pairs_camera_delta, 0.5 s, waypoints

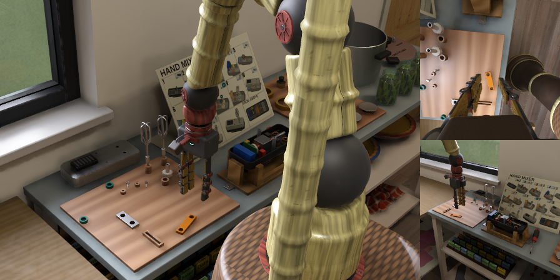R -35 123 1497, -5 83 55, 79 37 -49, 43. Base. Camera 1038, 5 -84 -55

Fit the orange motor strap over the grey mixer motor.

position x=-22 y=+37 z=-8 rotation rx=+0.5 ry=-8.7 rz=-5.3 | base forward=+0 left=+0 turn_left=+0.0
